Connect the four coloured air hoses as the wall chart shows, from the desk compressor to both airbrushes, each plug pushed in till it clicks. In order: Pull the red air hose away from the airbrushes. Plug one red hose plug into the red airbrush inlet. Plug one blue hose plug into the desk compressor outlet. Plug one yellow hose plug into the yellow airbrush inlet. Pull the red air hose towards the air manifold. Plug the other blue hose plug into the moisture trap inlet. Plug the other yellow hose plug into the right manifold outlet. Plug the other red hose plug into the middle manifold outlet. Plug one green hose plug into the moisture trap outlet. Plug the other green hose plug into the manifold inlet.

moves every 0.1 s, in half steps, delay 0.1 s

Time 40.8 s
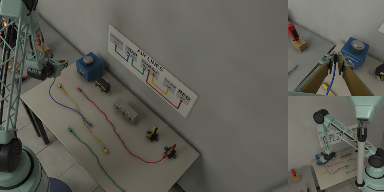C556 R414863534526564573594501465013e391695486

R540610494499540498500
R535600494499538498500
R533588498500536497500
R524564500499530498500
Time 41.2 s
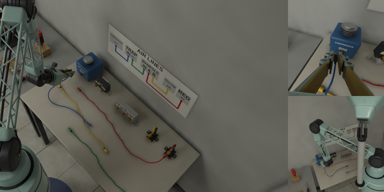C556 R422885533544563563582501442013e383716496

R516542501499522498500
R508520501
hold
hold
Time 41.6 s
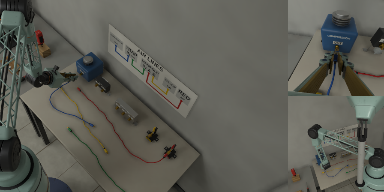C556 R425892534553563557573500432013e380721497

hold
R500502500
hold
hold
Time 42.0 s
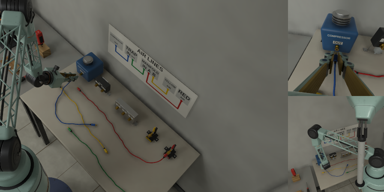C556 R425892533553563557573500432013e380721497

R500502500
hold
hold
hold
R507498507500504500500
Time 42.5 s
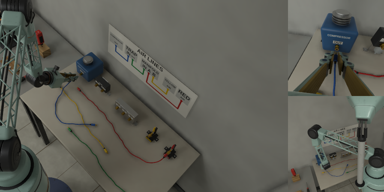C556 R425892533553563557573500432013e380722498

R513496515
R514496517498504501500
R512498513
R511500509500500500500
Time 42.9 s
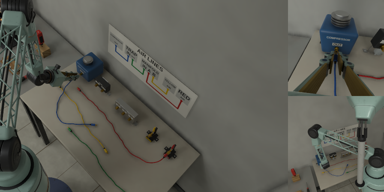C556 R428892536554563555572500430013e382720497

R511500512502500499500
R513500515503500498500
R514498517
R516498518
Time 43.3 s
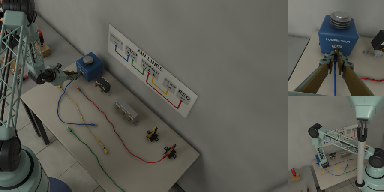C556 R429892537554563555572500430013e383720497

R518498522505500497500
hold
hold
R505500507502500499500
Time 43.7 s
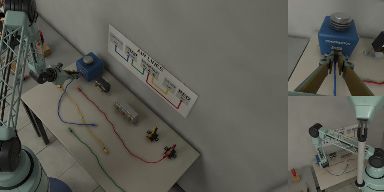C556 R430892539554563556572500430013e385721497

R501500502500500500500
R499500498
R498500497
R498500497500502500500
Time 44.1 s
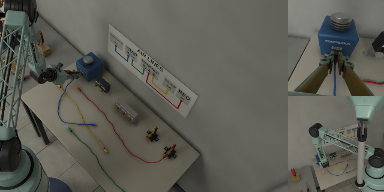C556 R430892539554563556572500431013e385721497

R498500497
hold
hold
R497500495498500501513
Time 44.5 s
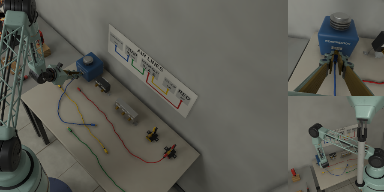C556 R430892539554563556572500430013e384721497

hold
hold
hold
R496490498500502500500
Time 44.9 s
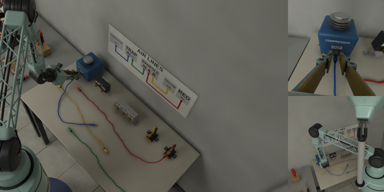C556 R430892538554564555572500430027e384720497

R490472490500508500500
R492458471500518500503
R504460448498528501500
R524472427498534501500
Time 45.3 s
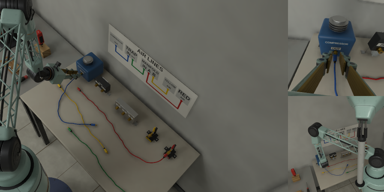C556 R428886534558564551566501424027e379713494

R539490411500536500500
R550502401499538498500
R554506397497540500500
R553504396497540500500
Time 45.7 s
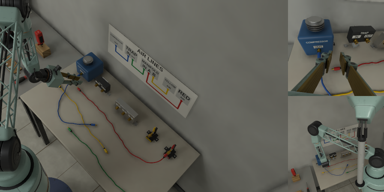C556 R437884515568565536545502411030e380711494

R553504396497540500500
R553506396496542498500
R553506396496544498500
R552506397497542500500
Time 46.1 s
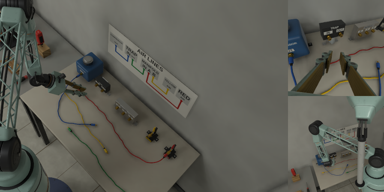C556 R448884494574565516519502402030e386712494

R552504397497542500500
R553504396497544500500
R553506396497544500500
R553506396497542500500
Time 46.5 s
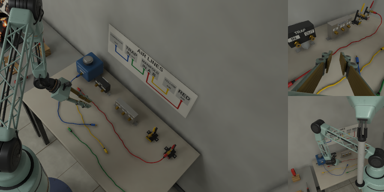C556 R459885472575566494490502400030e398713494

R553504396497542502500
R551504395497542502500
R553504396498540501500
R552506397497540500500
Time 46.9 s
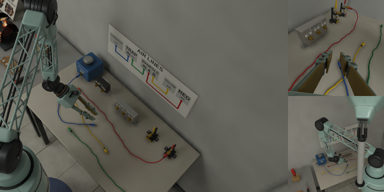C556 R470886451570567473463502407030e417713492

R552506397497540500500
R552506397498538501500
R552506397498538501500
R548514402498538501500
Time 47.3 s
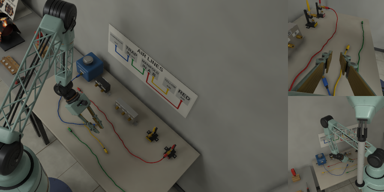C556 R481887429559567456439501421030e441715486

R540530415498536501500
R531540434498530501500
R521540453498522501500
R510528473497512500500
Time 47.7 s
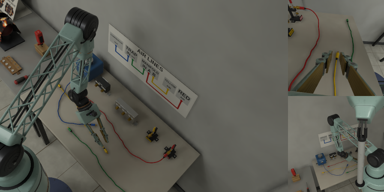C556 R489894413546567442422500438030e461722480

R505512489
R500502497500500500500
hold
hold
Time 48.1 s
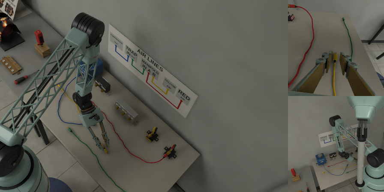C556 R489896410544567440420499440030e463724480

hold
hold
R500498500
hold
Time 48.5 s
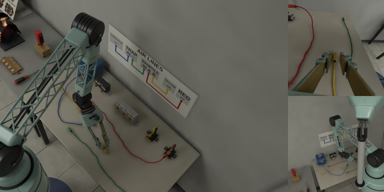C556 R490896410544567440420499440030e463723480

hold
hold
R505510494
R511518487
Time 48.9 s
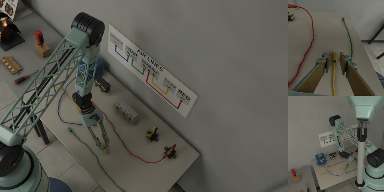C556 R490897410544567440420499440030e463724480

R511520487
R506516491502500499500
R502514496
R503514498
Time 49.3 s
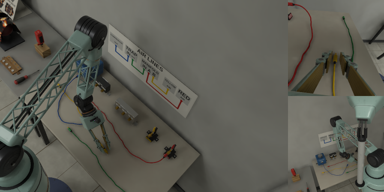C556 R491901408544567441420500440030e466728480

R502508499
hold
hold
R500500500500500500471
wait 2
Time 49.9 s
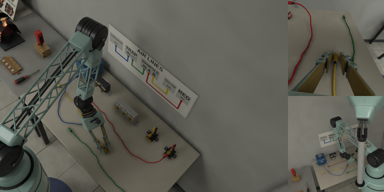C556 R492902408544567441420500440030e467730480

hold
hold
hold
R500496500
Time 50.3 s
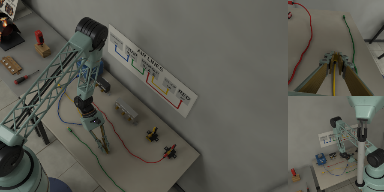C556 R492902408544567441420500440013e467730480

R505480497500496500500
R513458491500490500500
R526434481500480500500
R539424472500474500500
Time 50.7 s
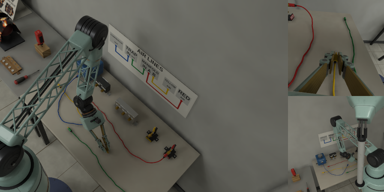C556 R494896407547567443423500436013e468721476

R555436461499468498500
R570456453498464497500
R578470451497460495500
R577472450497460495500
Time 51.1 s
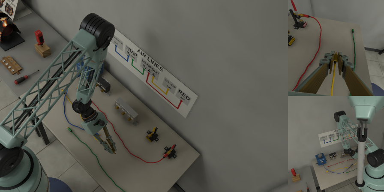C556 R506883398558569456440499420013e482713463

R580470447492464499500
R584470445488468504500
R581470445486474508500
R576472448488476514500
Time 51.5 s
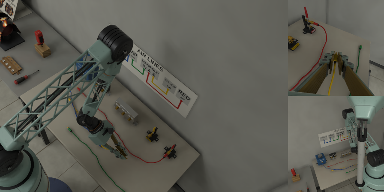C556 R523877387565568467462492408013e502708441

R568474454492476516500
R558478461500476517500
R547484474507472517500
R540488484513466515500
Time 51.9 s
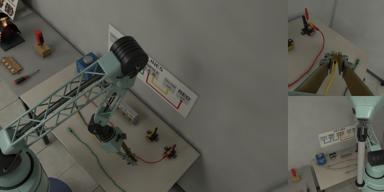C556 R537872378562574474479484404013e513694413

R533490494515462511500
R528494505519462509500
R523500515519462506500
R521504527520460500500
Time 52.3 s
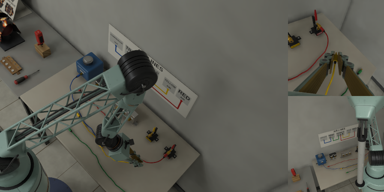C556 R543870378560580496505491401013e520688389

R518506539518460494500
R514510551518462487500
R510514562517462483500
R509518575514464478500
